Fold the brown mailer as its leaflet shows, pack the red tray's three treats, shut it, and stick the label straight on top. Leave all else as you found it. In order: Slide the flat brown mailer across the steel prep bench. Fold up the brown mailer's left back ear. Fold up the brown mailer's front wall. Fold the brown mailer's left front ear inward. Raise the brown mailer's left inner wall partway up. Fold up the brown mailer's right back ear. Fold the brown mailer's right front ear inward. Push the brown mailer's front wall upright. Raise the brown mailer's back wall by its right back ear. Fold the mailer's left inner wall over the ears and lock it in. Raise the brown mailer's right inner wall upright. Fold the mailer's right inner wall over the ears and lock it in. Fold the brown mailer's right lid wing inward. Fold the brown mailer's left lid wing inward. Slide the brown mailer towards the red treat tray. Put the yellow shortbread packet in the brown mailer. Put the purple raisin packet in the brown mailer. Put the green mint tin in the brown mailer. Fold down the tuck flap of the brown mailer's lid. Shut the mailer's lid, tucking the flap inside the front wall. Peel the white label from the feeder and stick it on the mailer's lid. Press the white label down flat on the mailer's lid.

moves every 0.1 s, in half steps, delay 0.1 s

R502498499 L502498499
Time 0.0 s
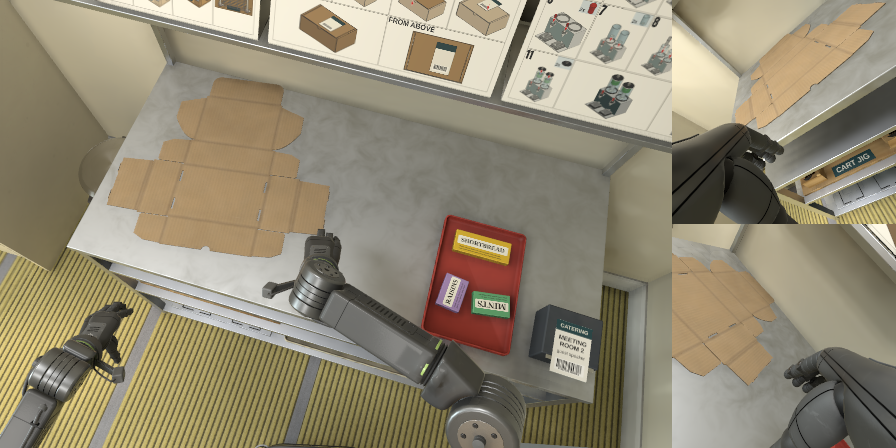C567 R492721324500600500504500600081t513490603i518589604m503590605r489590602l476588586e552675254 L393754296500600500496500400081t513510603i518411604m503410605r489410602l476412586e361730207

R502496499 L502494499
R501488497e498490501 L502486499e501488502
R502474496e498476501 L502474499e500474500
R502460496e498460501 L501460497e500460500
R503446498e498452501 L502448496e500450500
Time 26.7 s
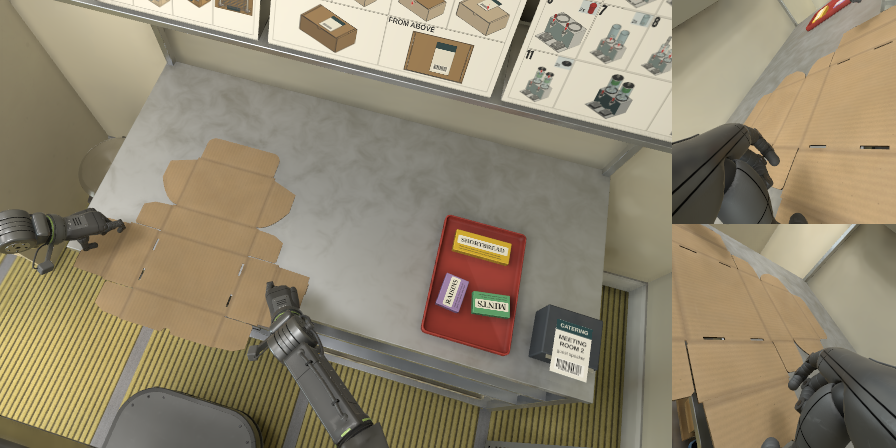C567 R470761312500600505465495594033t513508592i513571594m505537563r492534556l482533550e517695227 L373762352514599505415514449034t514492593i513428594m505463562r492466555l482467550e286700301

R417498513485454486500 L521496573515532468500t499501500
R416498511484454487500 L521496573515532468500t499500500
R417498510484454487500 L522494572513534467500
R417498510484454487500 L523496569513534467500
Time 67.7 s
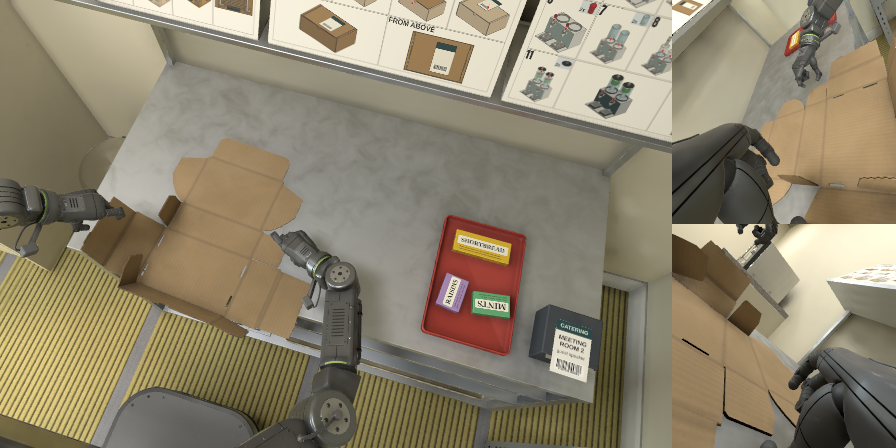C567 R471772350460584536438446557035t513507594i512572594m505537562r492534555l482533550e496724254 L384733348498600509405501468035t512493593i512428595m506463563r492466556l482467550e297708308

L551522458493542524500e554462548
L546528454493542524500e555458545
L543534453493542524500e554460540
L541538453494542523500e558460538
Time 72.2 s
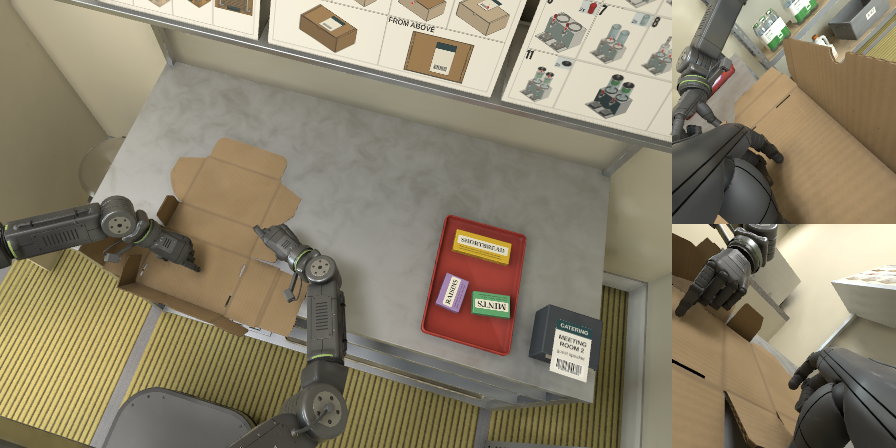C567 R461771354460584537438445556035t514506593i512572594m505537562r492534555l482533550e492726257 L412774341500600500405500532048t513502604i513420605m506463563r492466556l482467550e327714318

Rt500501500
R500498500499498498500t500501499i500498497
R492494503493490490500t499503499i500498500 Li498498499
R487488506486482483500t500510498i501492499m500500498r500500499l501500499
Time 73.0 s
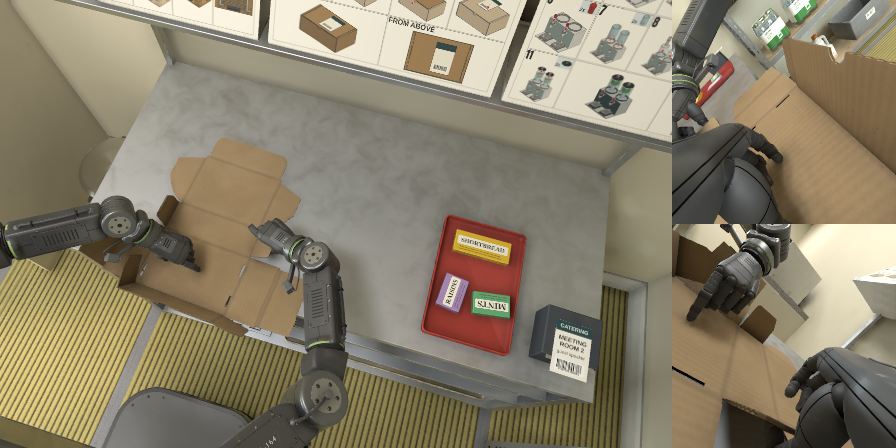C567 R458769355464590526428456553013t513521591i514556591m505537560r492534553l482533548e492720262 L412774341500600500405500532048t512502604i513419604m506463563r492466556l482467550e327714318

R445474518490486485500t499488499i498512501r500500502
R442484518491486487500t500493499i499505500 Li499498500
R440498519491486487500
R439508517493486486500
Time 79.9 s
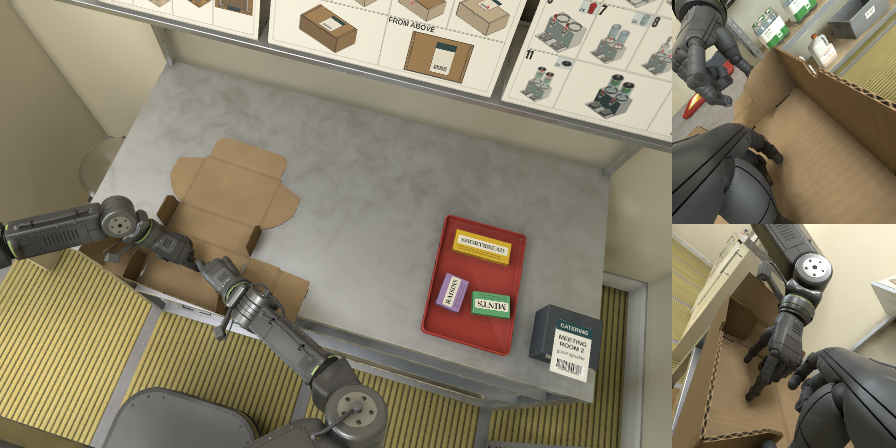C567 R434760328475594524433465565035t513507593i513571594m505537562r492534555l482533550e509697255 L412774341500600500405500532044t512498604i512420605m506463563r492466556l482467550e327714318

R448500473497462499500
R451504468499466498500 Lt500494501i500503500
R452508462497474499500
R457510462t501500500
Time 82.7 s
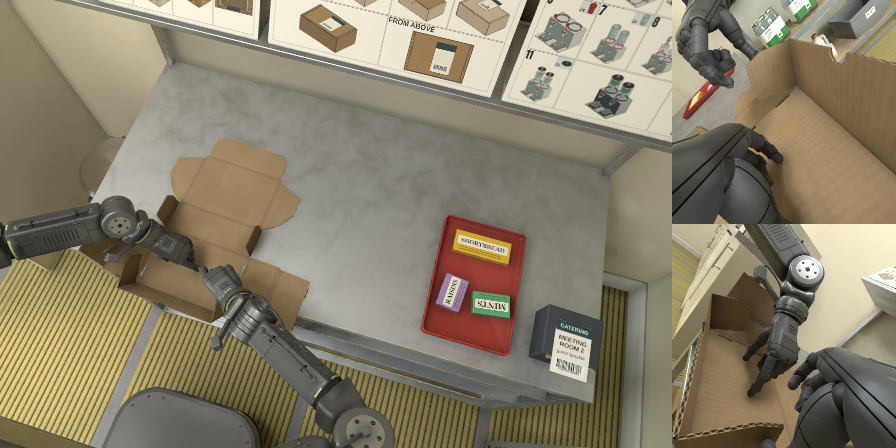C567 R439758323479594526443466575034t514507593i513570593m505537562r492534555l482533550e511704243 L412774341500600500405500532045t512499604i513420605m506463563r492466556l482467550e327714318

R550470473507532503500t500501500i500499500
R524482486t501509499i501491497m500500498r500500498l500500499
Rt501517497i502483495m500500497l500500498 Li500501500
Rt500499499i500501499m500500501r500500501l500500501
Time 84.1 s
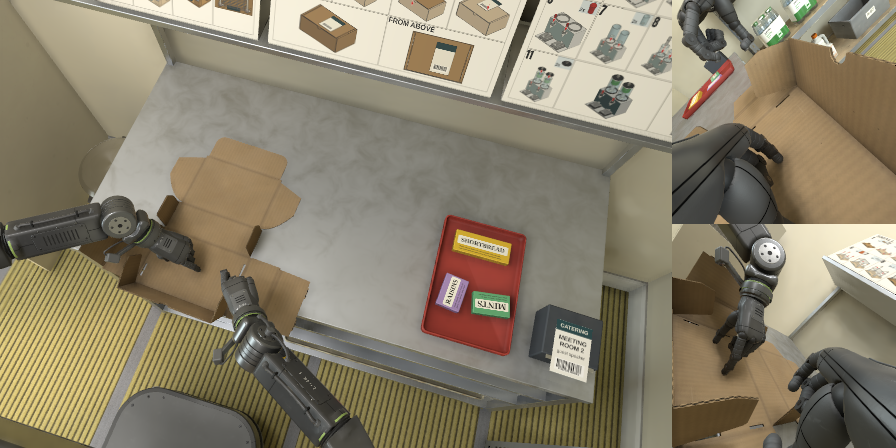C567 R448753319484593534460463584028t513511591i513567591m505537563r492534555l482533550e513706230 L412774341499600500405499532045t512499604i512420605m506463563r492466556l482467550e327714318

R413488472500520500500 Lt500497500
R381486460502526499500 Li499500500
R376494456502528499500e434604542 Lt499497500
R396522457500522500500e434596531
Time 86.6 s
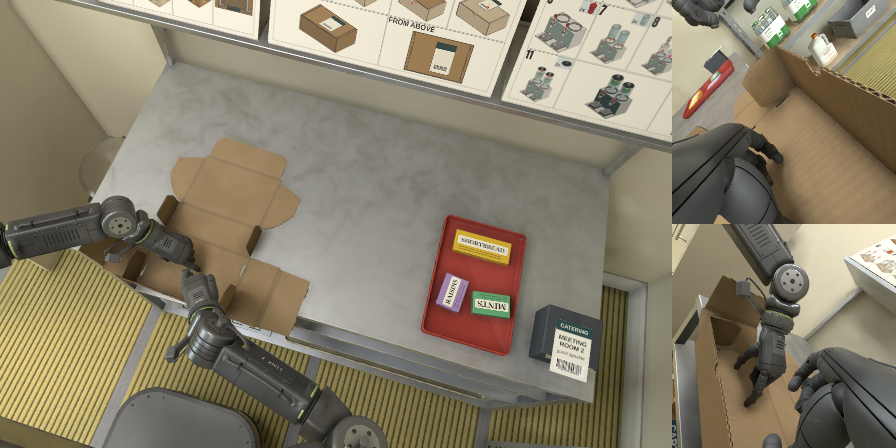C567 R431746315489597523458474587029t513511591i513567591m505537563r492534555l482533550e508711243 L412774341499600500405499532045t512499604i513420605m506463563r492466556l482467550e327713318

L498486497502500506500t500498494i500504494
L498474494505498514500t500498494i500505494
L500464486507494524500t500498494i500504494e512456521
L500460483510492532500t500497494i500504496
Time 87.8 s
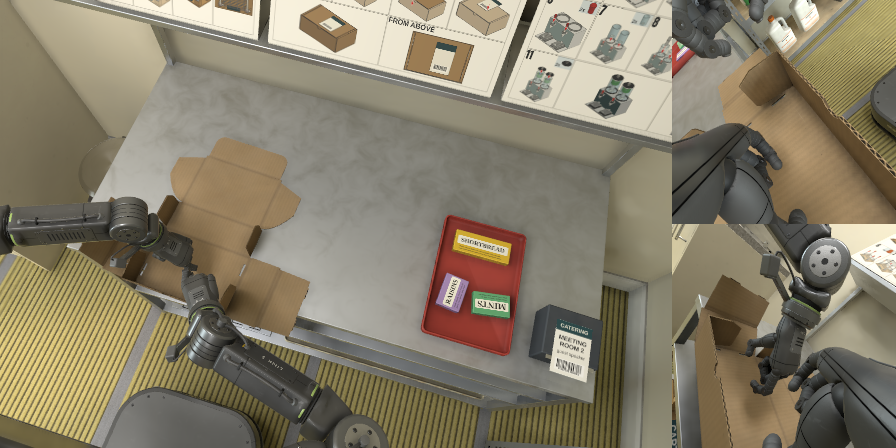C567 R431746316489597523458474587029t513511591i513567591m505537563r492534555l482533550e508711242 L411764338470595508408469524030t513490595i513432594m506464562r492467555l482467550e333702324

Lt500502500i500498501m500500501
Lt500503505i500495506m499499510r500501504l501500501
Lt501509510i502489510m499490528r499498522l501503511
Lt502514509i504486508m498467539r498476542l499492532
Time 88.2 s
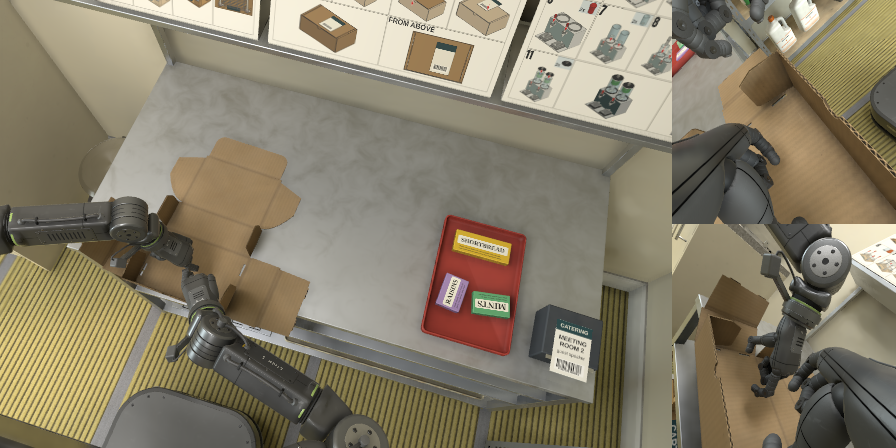C567 R431746316489597523459474587029t513511591i513567591m505537563r492534555l482533550e508711242 L411764338470595508408469524037t513494595i513426596m505464565r492467556l482467550e333702324

Lt500512504i505490503m499450530r498448540l494465539
Lt499507501i502496500m499458513r499450522l493447523
Li501499500m500480501r500472504
Lt499502500m500492500r500488498l499480495
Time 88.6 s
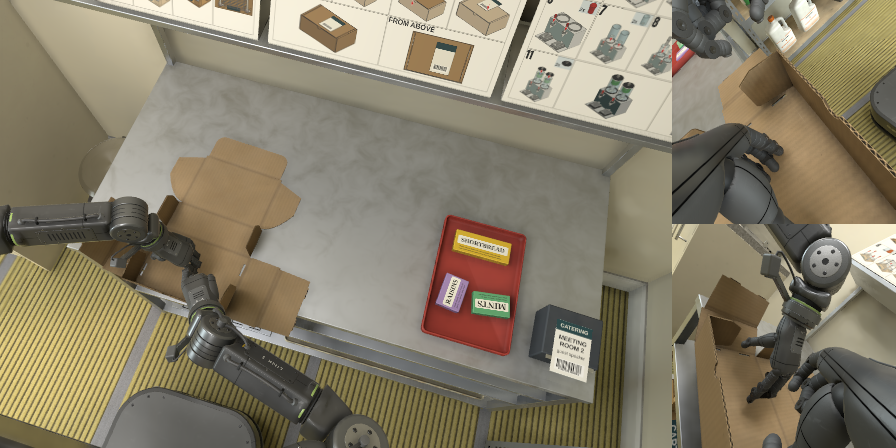C567 R431746316489597523459474587029t513511591i513567591m505537563r492534555l482533550e508711242 L411764338470595508408469524081t513509603i517411604m503418606r490423604l477436593e333702324

Lm500497500r500493499l500491496
Rt500501500i500499500 Lt500499500i501501500m500502500r500499499l500498499
R511502519498490497500t500503500 L501500497t500493501i500507501m500509500r500508500l501504502
R525506548493474493500t500507499i500494499m500500499r500500499l500500499 L504504495t500488501i500512501m500512500r500512500l501507503
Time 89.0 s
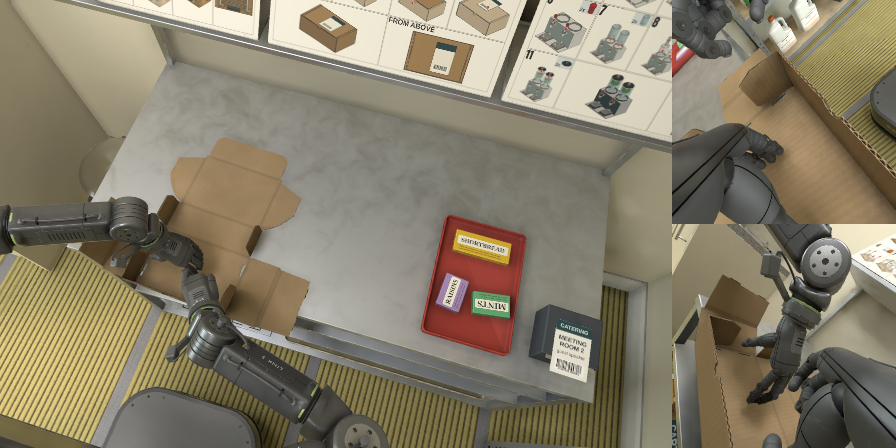C567 R431746316489597523459474587028t513511591i513567591m505537563r492534555l482533550e508711242 L411764338470595508408469524081t513510603i517411604m503412605r490412602l476414587e333702324

R540510572490462490500t500503500i500497501m500500499r500500501l501500500 L507506493t500486501i500514501m500512500r500512500l501507503
R547510587490456490500t500505499i500495499r500500499 L509508492t500488500i500512500m500512500r500512500l500508502
R549508590490456490500t500497500i500500501r500500501 L509506492t500489500i500512500m500512500r500512500l500510502
R550506592490456490500t500499500i500498500m500500501 L508506490t500498500i500503500m500504500r500505500l500507501
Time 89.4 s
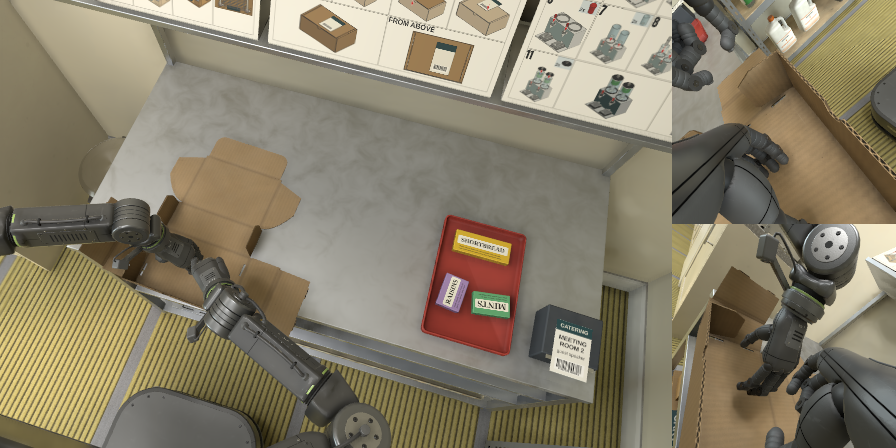C567 R437748325490598516443481580021t513516590i514563591m505537562r492534555l482533550e509706248 L412765337470595508408469524056t513495605i517427605m503427605r490427602l477424591e334702324

R550506592490456490500i500501500 L508506490t500489499i500505500m500502499r500504500l500506500
R549506590490454490500i500501500 L509506492t500498500m500503500r500503500l500502500
R546506589492454488500 L509506492t500496500i500505500m500505500l500503500
R546506589492452488500 L509506492t500493499i500505499m500502500
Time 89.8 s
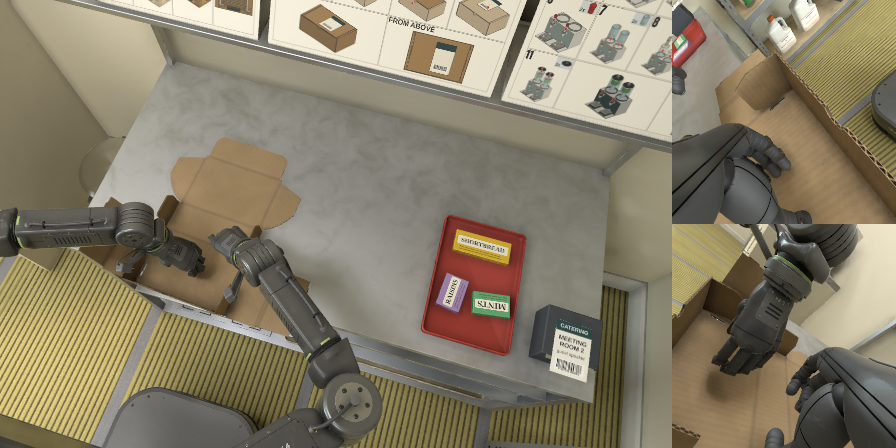C567 R446750340493599508424490564022t513515590i514562591m505537563r492534556l483533550e505701259 L414767336470595508408469524040t513486604i517434605m503433605r490435602l477433592e335703324

R544512586492454488500 L508506490t500501500i500501500l500500499
R541520581492456491500 L509506492t500501500m500501500l500501500
R529540560494466492500 L509506492t500502500
R515566533 L509506492
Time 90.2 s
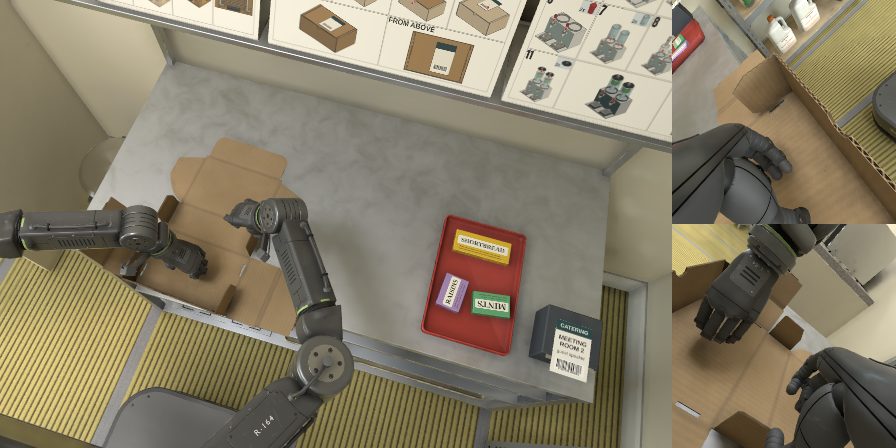C567 R454752355498600502409497542022t513515590i514563591m505537563r492534556l483533550e493702275 L416768334470595508408469524036t513485604i517437605m503436605r490436602l477434591e337704324

R507582510 L506512491
R503584501 L503518493
R501562497501500497500e467520513 L502526496
R499536498 L501530497
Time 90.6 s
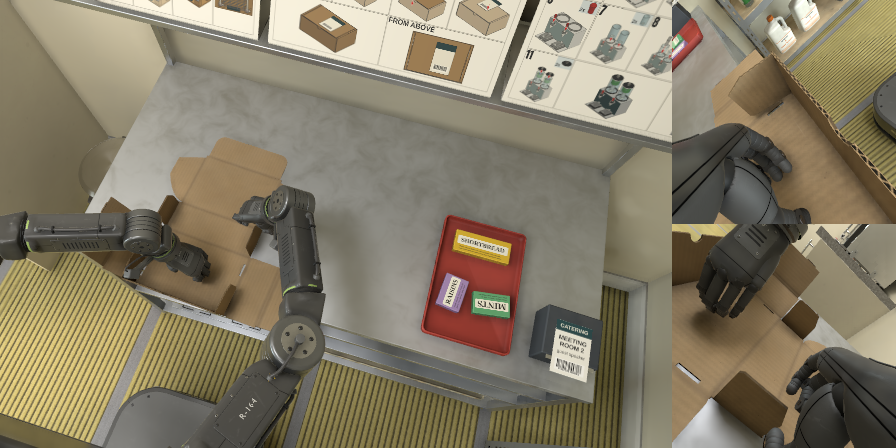C567 R456764359499600500406499534022t513515590i514563591m505537563r492534556l483533550e482706281 L417770333470595508408469524036t513485604i517437605m503437605r490436602l477435592e338705323

L499524498
R499504496
L494512499501500502500
hold
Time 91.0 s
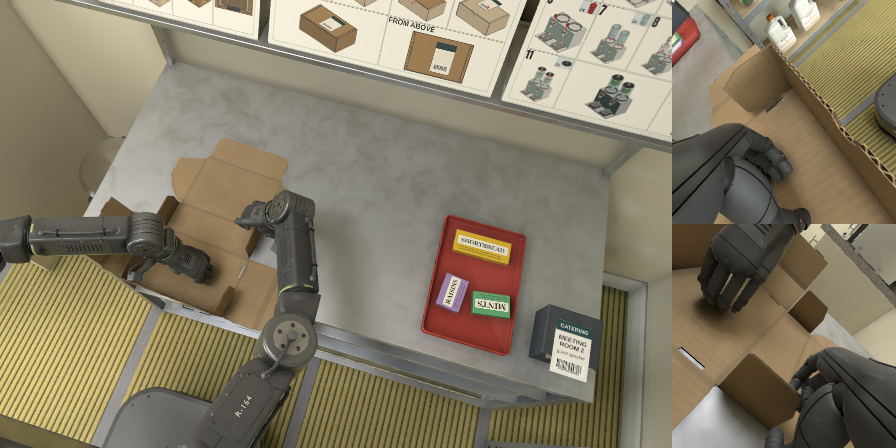C567 R456768359500600500406500534022t513515590i514563591m505537562r492534556l483533550e480707282 L418773333471595508408470524034t513485604i517439605m503438605r490436602l477435592e339706323

Li500496501m500498501
hold
Rt501503500i500496500 Li501495501m500497501
Rt501504500i500495500
Rt501504500i501495500 Li501494501
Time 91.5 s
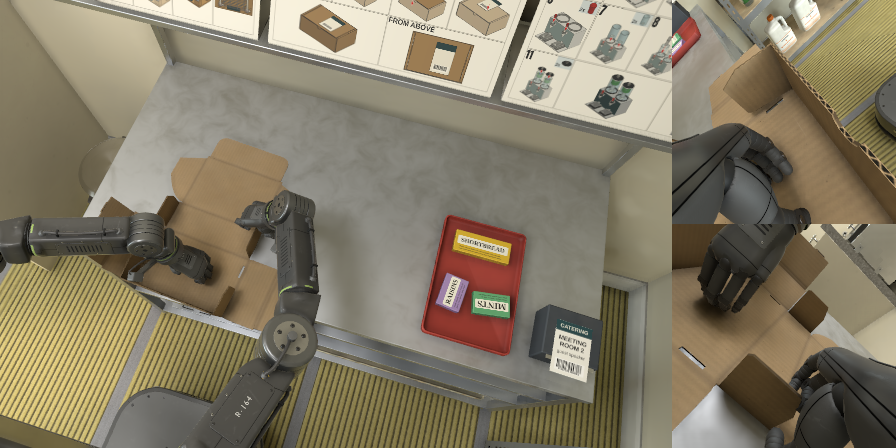C567 R456768359500600500406500534021t513516590i514562591m505537562r492534556l483533550e480707282 L418773333471595508408470524033t513485604i517439604m504438605r490436602l477435592e339706323

Rt501503500i501495500 Lm499496501
Rt500502500i500495500 Li500493502
Rt500502500i500495500 L494510499
Rt500503500i500495500 Li500492502
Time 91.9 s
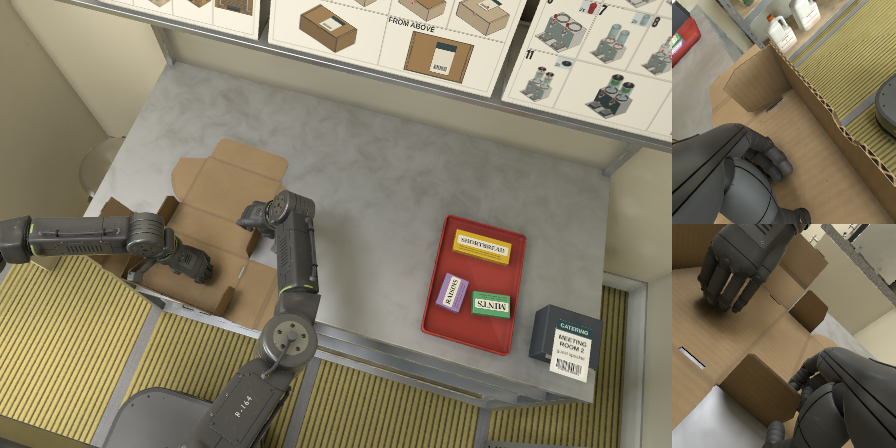C567 R456768359500600500406500534013t514520590i515555591m505537562r492534556l483533550e480707282 L418773333471596508408470524034t513485604i518439605m503438605r490436602l477435592e339706323

Rt501504500i501495500 Lm500496501
Rt501504500i501495500 Li501491501
Rt500504500i500495500 Li501490501
Rt500503500i500495500
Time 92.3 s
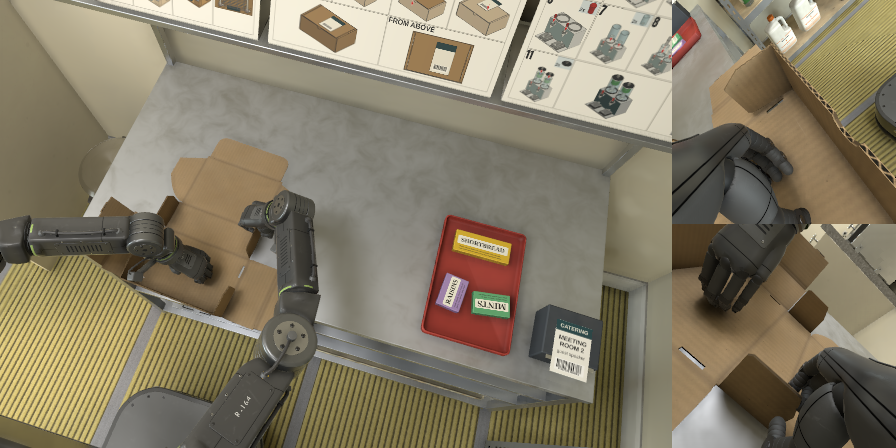C567 R456768359500600500406500534006t515524590i515550592m505536562r492534556l483533550e480707282 L418772333471596508408470524034t513485604i518439605m503437605r490436602l477435592e339706323

Rt500503500i501495500 Li500490501
Rt500503500i501495500 Li500489501
Rt500504500i500500499
Rt500505500 Li500488501
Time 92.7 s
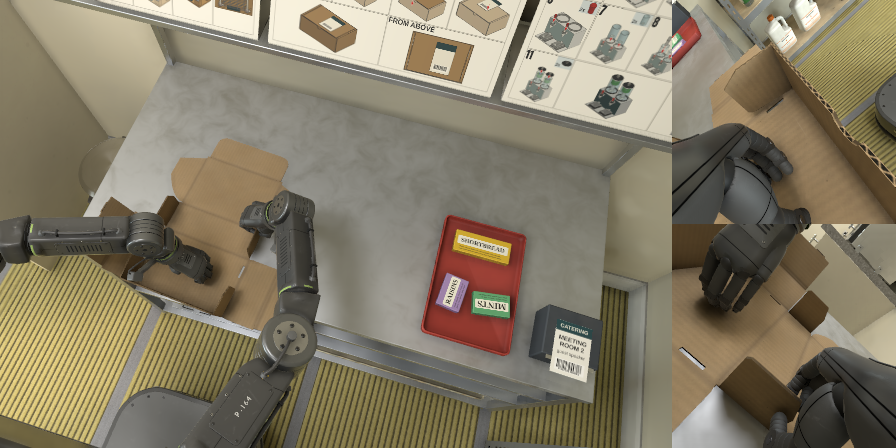C567 R456768359500600500406500534000t515528591i516544592m505537562r492534556l483533550e480707282 L418772333471596508408470524034t513485604i518439605m503437605r490436602l477435592e339706323

Rt500500499i500499499
Rt500501499i500496499m500500498r500500498l500500499 Lm500497502
Rm500500497l500500498 Li501487501
Rt500502499r500500497
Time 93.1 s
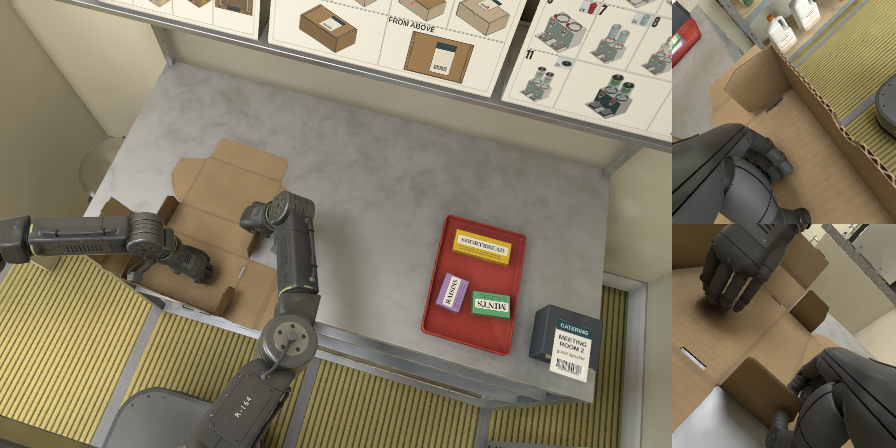C567 R456768359500600500406500534000t515530590i516544591m505537562r492534555l483533550e480707282 L417772333471595508408470524035t513485604i518439605m503436605r490436602l477435592e339706323

Ri500497499m500500497l500500498 Lm501497501
Rt500503499r500500498 Li500486500
Rr500501498l500501499
Rm500500499l500501499 Lm500498501
Li500486500
hold
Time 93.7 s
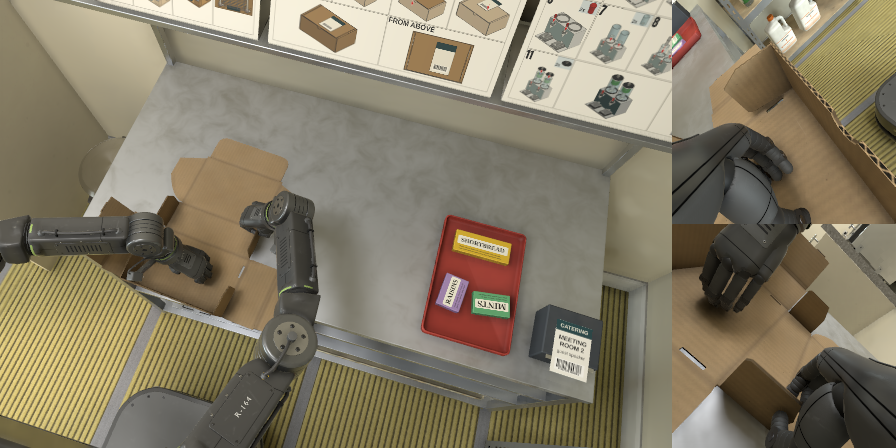C567 R456768359500600500406500534000t514530591i516543592m505537558r492534551l482534546e480707282 L417772333471595508408470524035t513485604i518438605m503436605r490436602l477435592e339706323

Li500485501
hold
Lm500499502
hold
R500498500 Li500485500
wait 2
R497488488508500497500 Lm500499501
R491478477515500494500 Li500485500
R485470464523500491500 Li500484500
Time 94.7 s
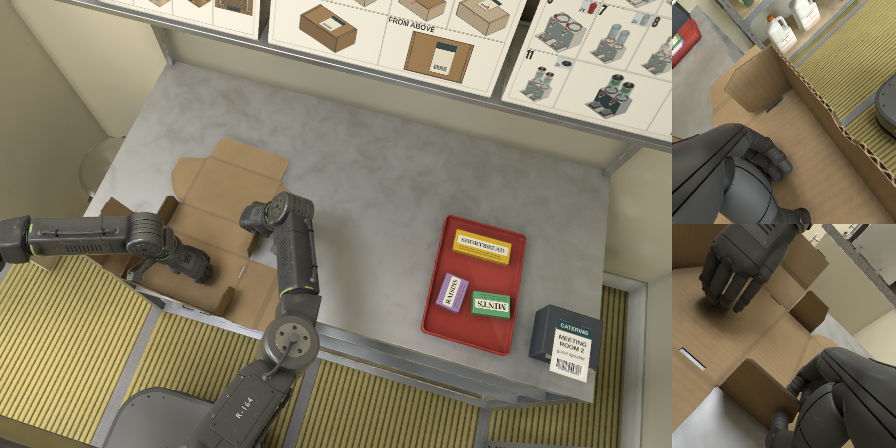C567 R456767358501600502406500534000t514530591i516543592m505537558r492534551l482534546e481707282 L417772333472596508408471524035t513485604i518437605m503436605r490436602l477435592e339706323

R481470455526500492500
R479476451526498492500
R477482448526498492500
R476490446526498492500t502503498
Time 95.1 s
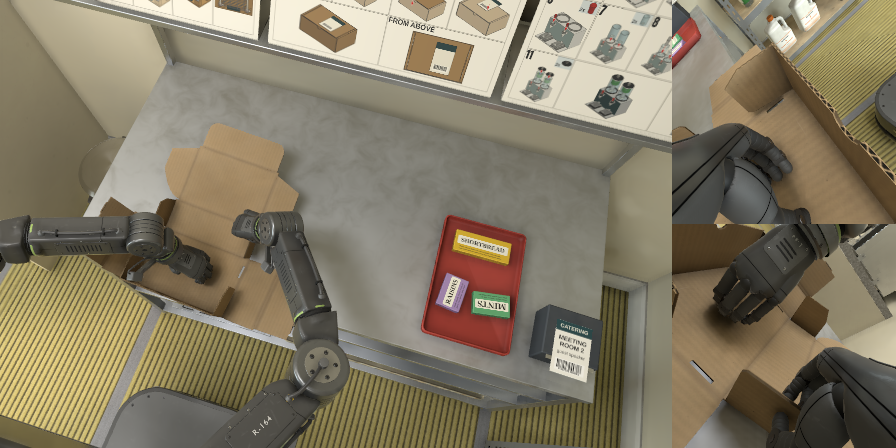C567 R453763353507598516406501534000t513529591i516542591m505537557r492534551l482534546e493706272 L418772333471596508408470524035t513485604i518437605m503437605r490436602l477435592e339706323

R476496446526500492500e544492451
R476504446526500492500i500499499
R474512448526500492500t501504498i500499499
R475516449526500492500
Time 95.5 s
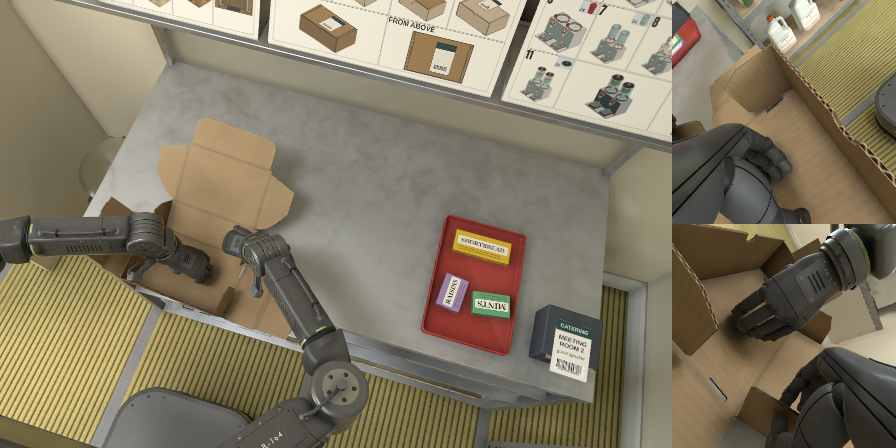C567 R450762345512594531406501534000t514529591i516542591m505537557r492534551l482534546e501705263 L417772333471596508408470524035t513485604i518437605m503436605r490436602l477435592e339706323

R478518454524498493500i501497498 Li500483500
R485514467518498495500
Rt501502500i500499500
R497504495t501503499
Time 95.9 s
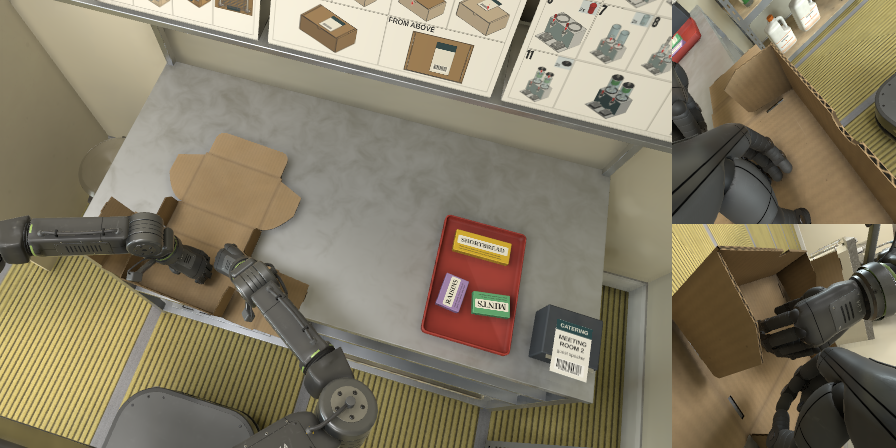C567 R447765338515589543406500534000t514531590i517540590m505537557r492534551l482534546e505706256 L417772333471595508408470524035t513485604i517437605m503436606r490436602l477435592e339706323

hold
Lm501500500
hold
L500500500500500500500
hold
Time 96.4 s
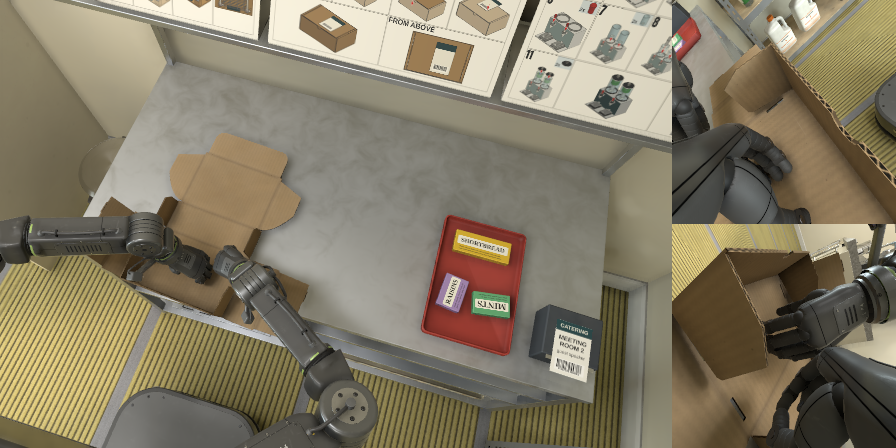C567 R447765338515589543406500533000t515531590i516541591m505537557r492534551l482534546e505707255 L417772333471596508408470524035t513485604i517437605m504437605r490436602l477435592e339706323

Lm499500500
hold
Li500489500
Li500490500
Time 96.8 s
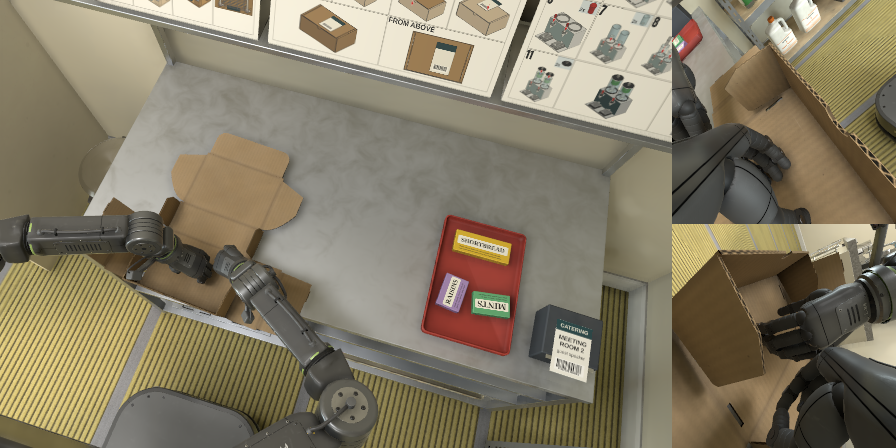C567 R447765338515589543406500533000t515531590i516541591m505537557r492534551l482534546e505707255 L418772333472596507408471525038t513485604i518432606m503437605r490436602l477435592e338706323

Li501492500
R499490498t500501500i500500499 L498508497i501493500
R499464498t500496501i499507501m500500502r500500501l500500501 L495514496502500503500i501494500
R502442503498500501500t499488501i498517501m500499503r500500502 L492520496502500506500i500495501
R508436516491500504500t499486501i498516500m500499503l500500501 Li500495501
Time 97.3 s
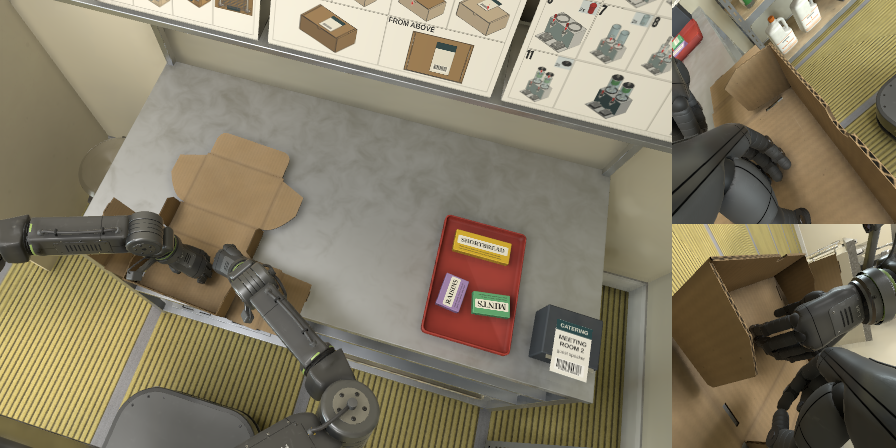C567 R447762338515589543406500534000t514529590i516545591m505537558r492534552l482534547e505706255 L418772333472596508407471524038t513485604i518432606m503437605r490436602l477435592e338706323

R518448534480502506500t499489500i498515500m500500503r500500502l500500501 Li501496501
R525466551468502510500t500494500l500500501 L490520500501500504500
R530482562460502513500r500500502l500500501 Li502496500
R533492567457502515500l500500501 Li502496500
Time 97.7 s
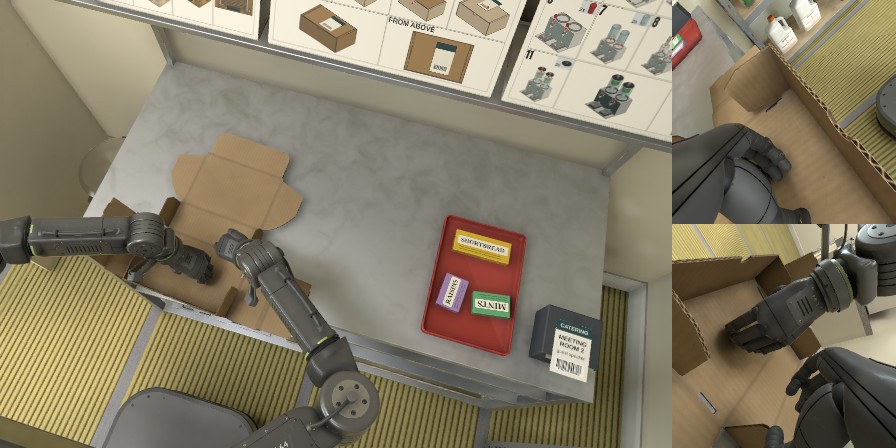C567 R450755343512594532406501534021t514516591i514563592m505536562r492534554l482534548e505702259 L418772333472596508407471524037t513485604i517434606m503437605r490436602l477435592e339706323

R532498565458502517500 Li502497500
R531508559462500516500l501499501 L489518498
R523520547470500513500 Li501498501
R512540528 Li501499501
